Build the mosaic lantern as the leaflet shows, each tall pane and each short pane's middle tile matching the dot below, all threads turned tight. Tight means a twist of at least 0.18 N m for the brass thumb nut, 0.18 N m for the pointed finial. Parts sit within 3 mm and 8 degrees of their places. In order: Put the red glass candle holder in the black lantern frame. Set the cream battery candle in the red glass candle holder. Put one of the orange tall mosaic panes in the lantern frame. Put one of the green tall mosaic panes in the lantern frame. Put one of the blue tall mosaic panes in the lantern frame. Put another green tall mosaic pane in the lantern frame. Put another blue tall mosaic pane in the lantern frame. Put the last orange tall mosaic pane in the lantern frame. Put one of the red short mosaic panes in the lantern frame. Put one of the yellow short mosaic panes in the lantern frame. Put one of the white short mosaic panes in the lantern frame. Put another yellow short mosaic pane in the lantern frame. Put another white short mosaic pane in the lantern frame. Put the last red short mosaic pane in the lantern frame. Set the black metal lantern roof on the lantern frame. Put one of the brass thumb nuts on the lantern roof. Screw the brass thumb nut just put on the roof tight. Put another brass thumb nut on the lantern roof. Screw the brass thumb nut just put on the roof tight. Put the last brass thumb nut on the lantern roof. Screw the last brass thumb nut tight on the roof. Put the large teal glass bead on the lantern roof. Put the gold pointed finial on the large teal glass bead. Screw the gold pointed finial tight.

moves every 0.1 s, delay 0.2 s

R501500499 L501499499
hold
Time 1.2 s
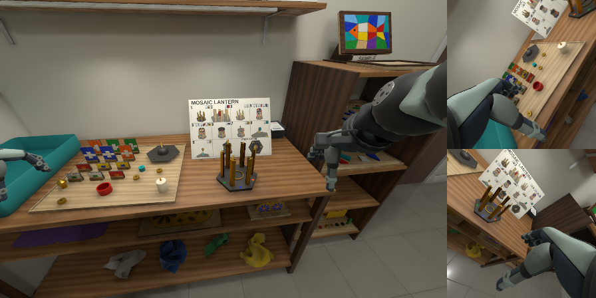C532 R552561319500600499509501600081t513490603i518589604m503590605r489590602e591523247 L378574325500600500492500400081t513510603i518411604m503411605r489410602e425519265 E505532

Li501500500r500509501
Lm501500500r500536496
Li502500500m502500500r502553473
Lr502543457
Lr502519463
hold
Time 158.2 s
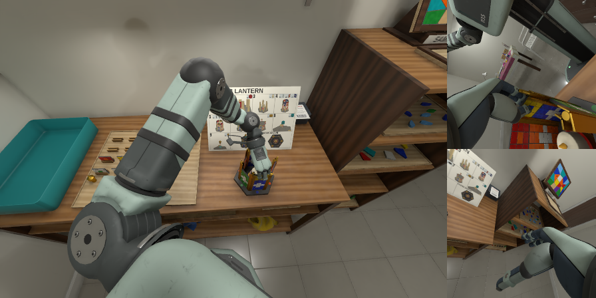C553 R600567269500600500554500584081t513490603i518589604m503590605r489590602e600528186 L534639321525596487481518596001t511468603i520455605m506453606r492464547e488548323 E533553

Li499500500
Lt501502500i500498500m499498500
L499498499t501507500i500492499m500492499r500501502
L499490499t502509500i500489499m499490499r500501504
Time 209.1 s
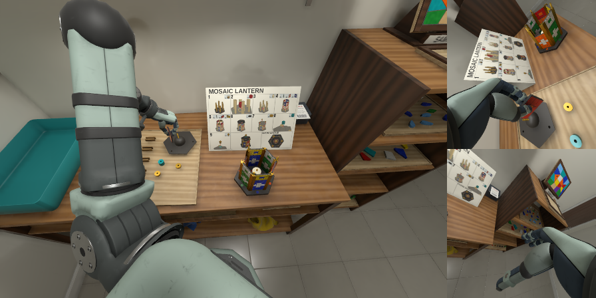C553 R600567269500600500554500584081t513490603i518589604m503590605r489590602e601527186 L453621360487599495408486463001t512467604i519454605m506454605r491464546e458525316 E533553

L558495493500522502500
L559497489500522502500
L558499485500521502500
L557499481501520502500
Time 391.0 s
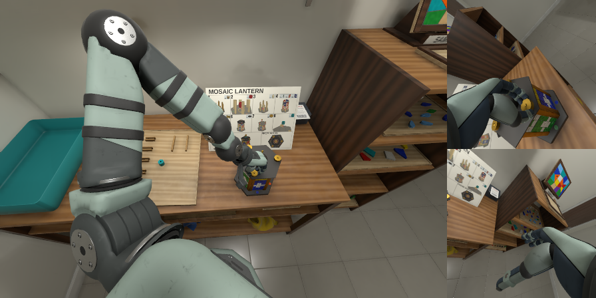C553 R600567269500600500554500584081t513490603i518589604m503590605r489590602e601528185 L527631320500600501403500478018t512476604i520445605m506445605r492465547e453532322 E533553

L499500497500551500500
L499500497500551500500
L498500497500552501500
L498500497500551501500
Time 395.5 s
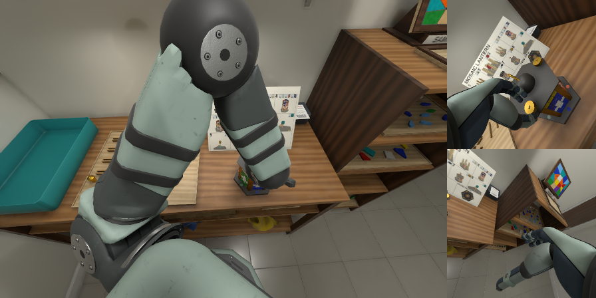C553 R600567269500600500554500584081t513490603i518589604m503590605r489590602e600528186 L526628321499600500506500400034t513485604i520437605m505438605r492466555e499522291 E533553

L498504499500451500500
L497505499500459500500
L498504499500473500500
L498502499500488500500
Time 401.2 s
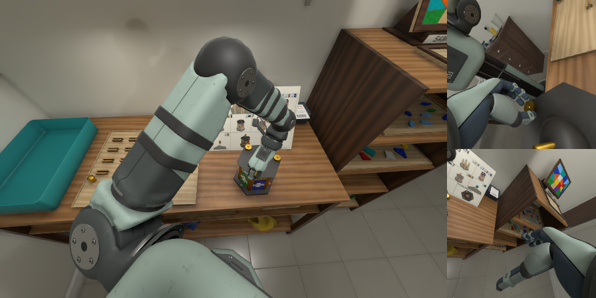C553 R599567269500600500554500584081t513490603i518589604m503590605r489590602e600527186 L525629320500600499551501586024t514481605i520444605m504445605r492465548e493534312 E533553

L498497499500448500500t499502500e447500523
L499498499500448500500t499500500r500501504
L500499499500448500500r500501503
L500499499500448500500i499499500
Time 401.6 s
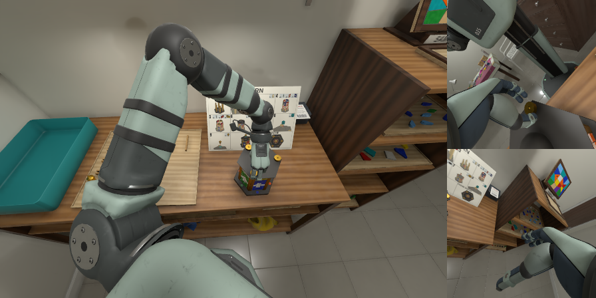C553 R600567269500600500554500584081t513490603i518589604m503590605r489590602e601528185 L526628320500600500476500597034t513485604i520438605m505438605r492466552e470534322 E533553

L500499498500448500500
L500499499500448500500
L500499499501448500500
L501500500501448500500e492493494
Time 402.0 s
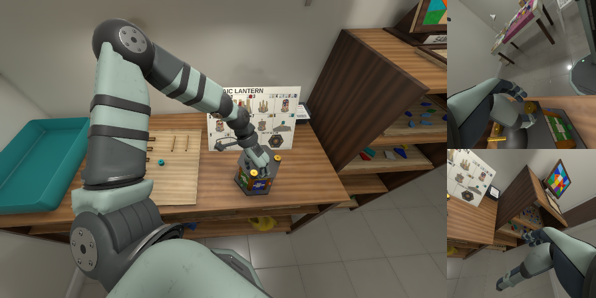C553 R600567269500600500554500584081t513490603i518589604m503590605r489590602e601528186 L526628320500600500414500550034t513484604i520437605m505438605r492467555e452533322 E533553

L501500500501451500500
L501499500501452500500
L501499500501457499500
L501499500501461499500
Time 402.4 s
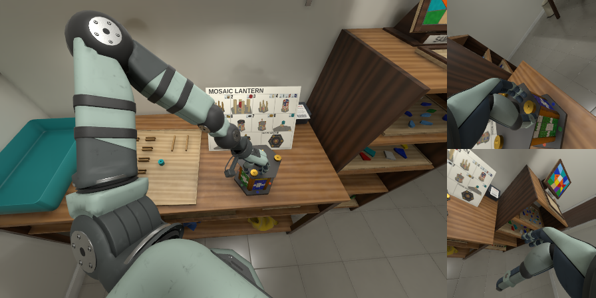C553 R600567269500600500554500584081t513490603i518589604m503590605r489590602e601527186 L526628320499600500403500475034t513484604i519437605m505438605r492467555e456527318 E533553

L501499500500462500500
L501499500500462500500
L500499500500462499500
L499499500500457499500
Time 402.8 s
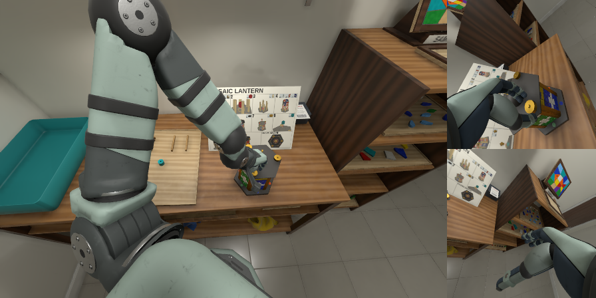C553 R600567269500600500554500584081t513490603i518589604m503590605r489590602e600527186 L526628320499600501434500425034t513484604i519437605m505438605r492467555e481518303 E533553

L499500501500451500500e543507468
L499500501500448500500e533514486
L498500501500447500500e524519502
L498501501500447500500e521523508
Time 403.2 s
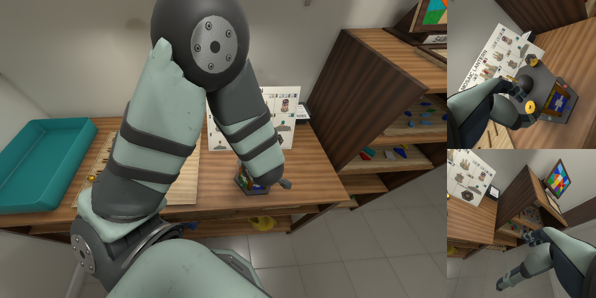C553 R600567269500600500554500584081t513490603i518589604m503590605r489590602e600527186 L526628321499600500496500400034t513484604i519437605m505438605r492467555e498521291 E533553

L498502500500447500500e518527515
L498503499500453500500
L497505499500462500500
L498504499500476500500
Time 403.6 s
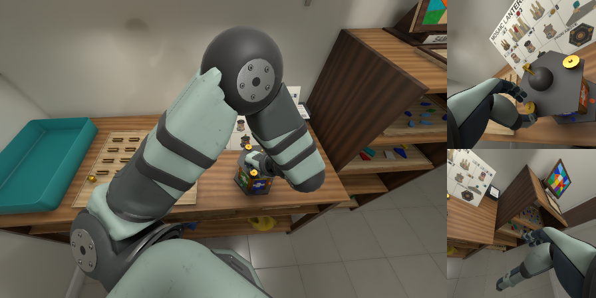C553 R600567269500600500554500584081t513490603i518589604m503590605r489590602e600527186 L526629321499600500570500428034t513484604i519437605m505438605r492467555e506531296 E533553

L498502499500490500500
L498500499
hold
hold
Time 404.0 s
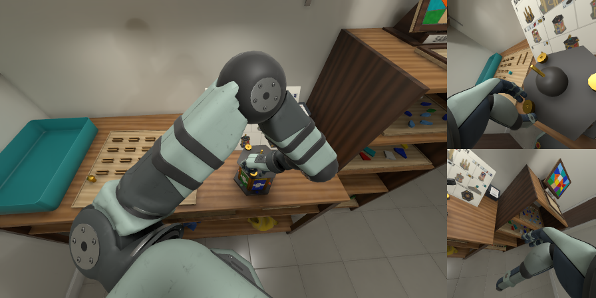C553 R599567269500600500554500584081t513490603i518589604m503590605r489590602e600527186 L526630321499600500588501453034t513484604i519437605m505438605r492467555e508535298 E533553

hold
L499501500t500497500i500503500m500503500
L499502500t500493500i500507500m500506500
L498502500500501500500t500490500i500509500m500509500
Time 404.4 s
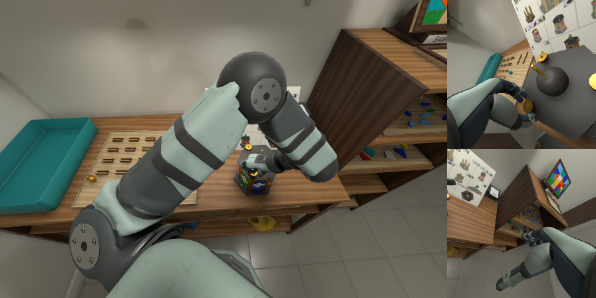C553 R600567269500600500554500584081t513490603i518589604m503590605r489590602e600527186 L526631321499600500588501452033t513484604i519438605m505439605r492467555e508535298 E533553

L498501499500502500500t500496500i500504500m500504500
L498500499500502500500t500502500i500504500m500504500
L498500500500502500500t500495499i500502500m500501500
L499500500500503499500t501488497i500505498m500504498r500499498
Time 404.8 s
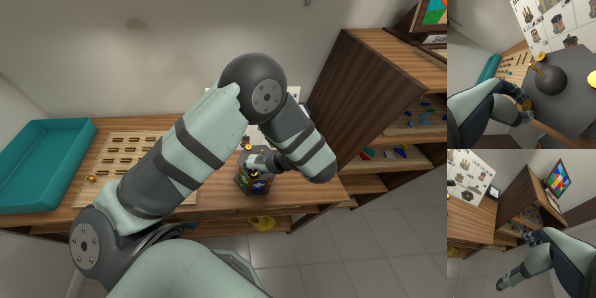C553 R599567269500600500554500584081t513490603i518589604m503590605r489590602e600527186 L526631321499600500587501450022t513479604i520445605m505445605r492467555e508535298 E533553

L499500499500505499500t501482495i499506498m500506497r500500497
L499500499500515500500
L499499500500527500500i499508498m500507498r500500498
L499499500500539500500t501490498i499506499m500505499r500500498
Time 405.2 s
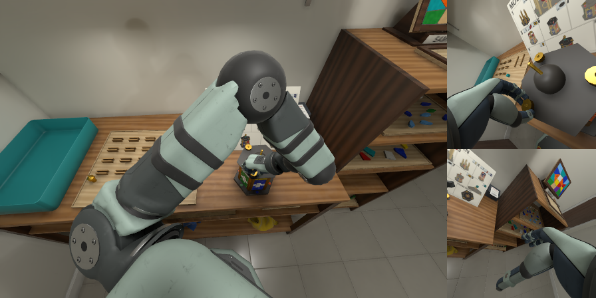C553 R599567269500600500554500584081t513490603i518589604m503590605r489590602e600527186 L526631320499600500580500440018t513476604i520445605m505446604r492466552e507534297 E533553

L499500500500548500500r500500498
L499500500500551499500r500500498
L500500500500551499500t500487496i500507498m500505498r500499498
L500500499500551500500t500485496m500506498r500499498
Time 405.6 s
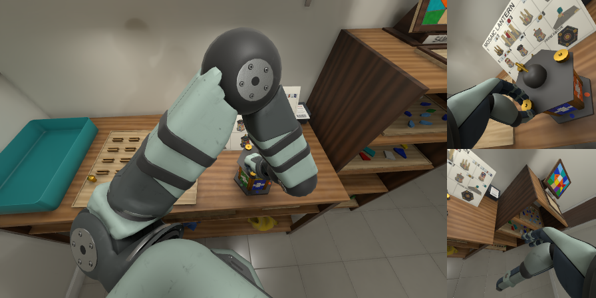C553 R600567269500600500554500584081t513490603i518589604m503590605r489590602e600528186 L526631321499600500524500403019t514477604i519445605m505446605r492466550e501526295 E533553

L500500499500550500500t501484495i499508497m500507497
L500500499500545499500r500499499
L499500499500539499500t501487496i499507498m500506498r500499499
L499500498500537500500t501489497i499506499m500505498
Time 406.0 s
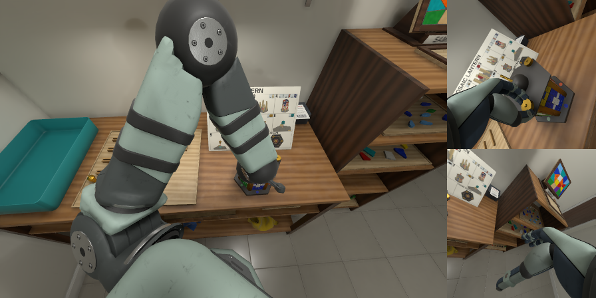C553 R600567269500600500554500584081t513490603i518589604m503590605r489590602e601528186 L526631320499600501452500412018t513477604i520446605m505446605r492465548e486522304 E533553

L499500498500537500500r500499499
L499500498500538500500
L499500498500540500500t502487497i499507498m500506498
L499500497500545500500t502489497i500506498m500505498
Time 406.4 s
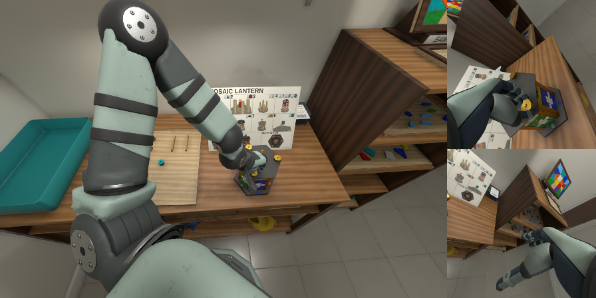C553 R600567269500600500554500584081t513490603i518589604m503590605r489590602e601528185 L526631320500600501413501452018t512477604i519445606m505446605r492464547e461529319 E533553

L498500497500549500500e472522513
L498500498500551500500t502488497m500506498
L499500497500552500500t502486496i499507498
L498500497500553500500t502485495i498509497m500508497
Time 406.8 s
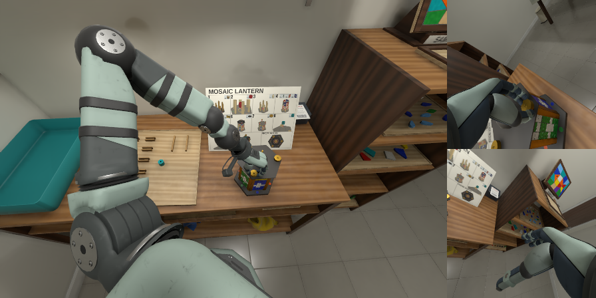C553 R600567269500600500554500584081t513490603i518589604m503590605r489590602e601528185 L526631320501600501402501520019t513477604i520445605m505445605r492464547e448537324 E533553

L498500498500552501500t502484495
L498500498500551501500
L497500498500551500500m500507497
L497500498500552500500
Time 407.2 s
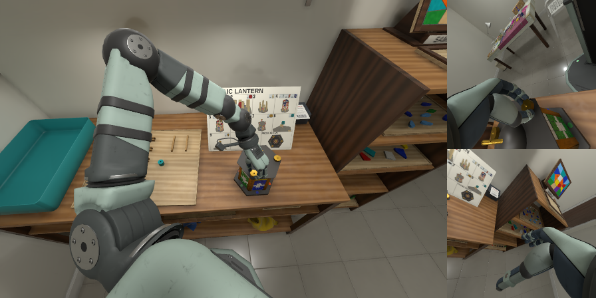C553 R600567269500600500554500584081t513490603i518589604m503590605r489590602e600528185 L526631320501600500446501584018t513477604i519446605m505446605r492464547e462537325 E533553

L497500498500551501500
L497500498501551501500
L498500498501548501500
L498499498500541501500i500507498m500506498
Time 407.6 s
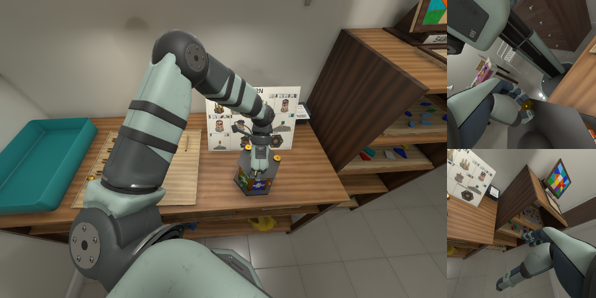C553 R599567269500600500554500584081t513490603i518589604m503590605r489590602e600528185 L525632320501600499522500597018t512477604i519446605m505446604r492464547e486536317 E533553

L497499498500529500500
L497500498501514500500
hold
L497499499
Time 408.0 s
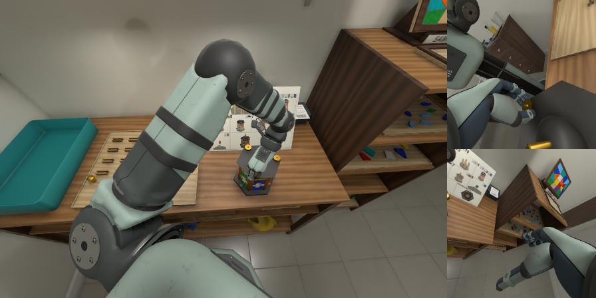C553 R599567269500600500554500584081t513490603i518589604m503590605r489590602e600528185 L525632320501600499562500578018t514478604i520446605m505448604r492464547e500535307 E533553

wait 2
Lt500489497i499504499m500503499
L497498499t500498500i500501500m500501500
L497497499t500501500i500499500m500499500
L497497499500497500500
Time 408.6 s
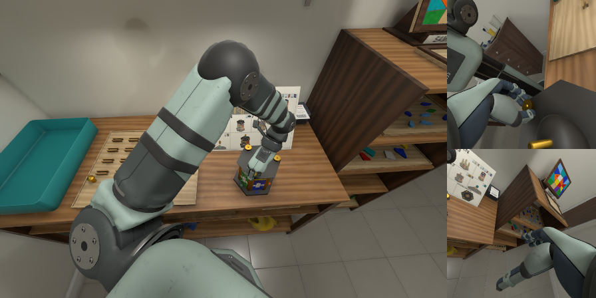C553 R599567269500600500554500584081t513490603i518589604m503590605r489590602e600528185 L525632320501600499562500578019t514478604i520446605m505447605r492464547e500535306 E533553

L498496499500486500500t500500499i500498500m500499500
L498496499500473500500m500498500
L498496499500460500500t501502500i500496500m500496500
L498496499501451500500t500505500i500494500m500492500r500501503
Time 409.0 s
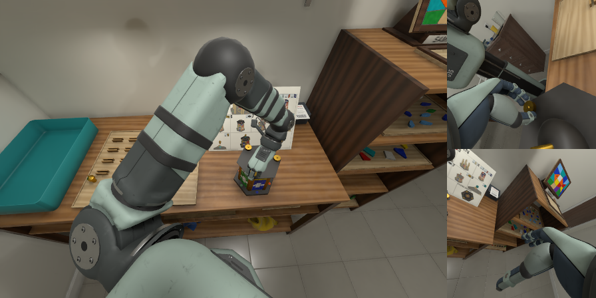C553 R599567269500600500554500584081t513490603i518589604m503590605r489590602e600528186 L525630320500600499550501587023t513481604i520445605m505446605r492464547e493534312 E533553

L498497499500448500500t499504500i500494500r500501504
L499497499500447500500t499502500r500501504
L500498499500447500500t499500500r500501505
L500499498500447500500r500501504
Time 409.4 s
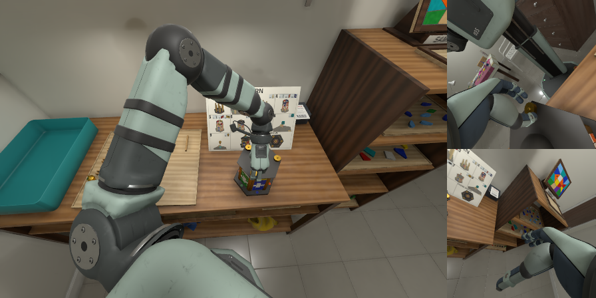C553 R600567269500600500554500584081t513490603i518589604m503590605r489590602e601528185 L525629319501600500478500598033t513484604i520439605m505439605r492465550e470534322 E533553

L500499498500447500500r500501503
L500499499500447500500
L500500500500447500500r500500501
L501500500500447500500r500500501
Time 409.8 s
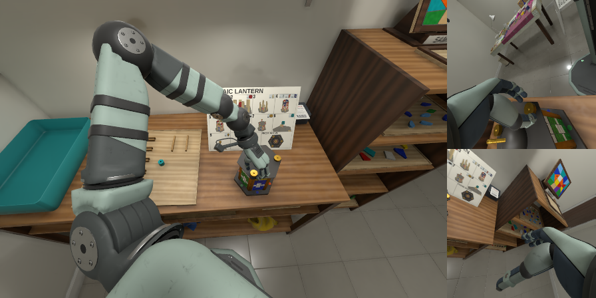C553 R600567269500600500554500584081t513490603i518589604m503590605r489590602e601528186 L526629319500600500414500551034t513484604i520438605m505438605r492466554e451534323 E533553

L501499500501451500500
L501499500501454500500
L501499500501457500500
L501499500501460500500
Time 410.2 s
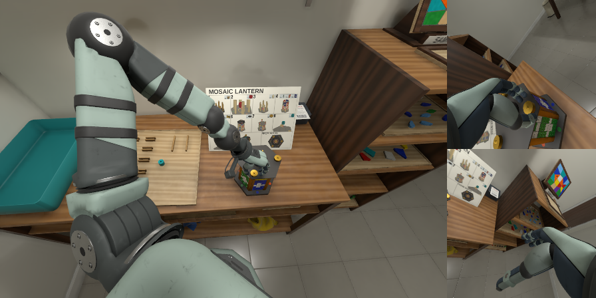C553 R600567269500600500554500584081t513490603i518589604m503590605r489590602e601528186 L526629319500600500403500475034t513484604i520438605m505438605r492466555e456527318 E533553

L501499500500462499500
L501499500500461499500
L500499500500460500500
L500499500500458500500
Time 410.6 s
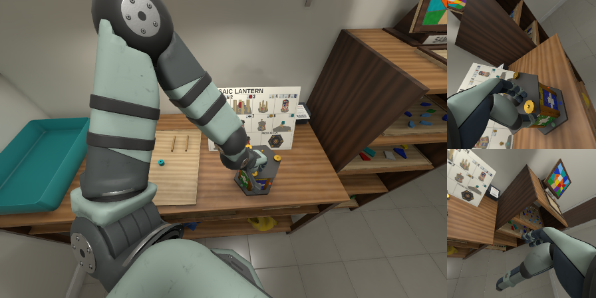C553 R600567269500600500554500584081t513490603i518589604m503590605r489590602e600528186 L526629320499600500434500425034t513484604i520438605m505438605r492466556e481519304 E533553

L499499501500453499500
L499500501501449499500e531514486
L498500501500448500500e524520501
L498500501500446500500e520522508
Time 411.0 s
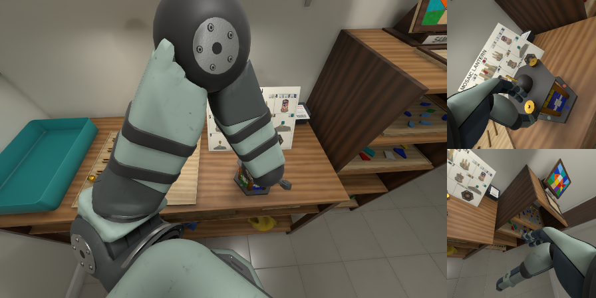C553 R600567269500600500554500584081t513490603i518589604m503590605r489590602e600528186 L526629321499600500496500400034t513484604i520438605m505438605r492466556e498521291 E533553

L498500500500446500500e517526515
L497500499500447500500
L497500499500447500500
L497500498500448500500e512520507
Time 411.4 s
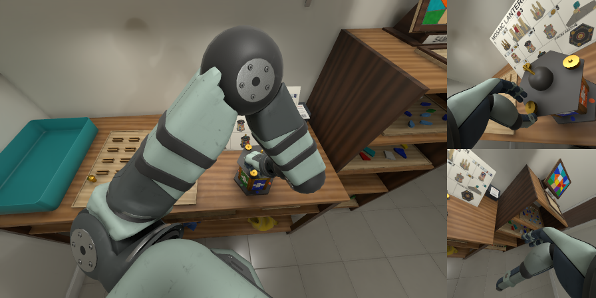C553 R600567269500600500554500584081t513490603i518589604m503590605r489590602e600527186 L526628321499600500571500430034t513484604i520438605m505438605r492466556e506531296 E533553

L497501499499448500500e509519508
L498503499499450500500e504518512
L498504500500457500500e499514515
L497504500500468500500e495511517
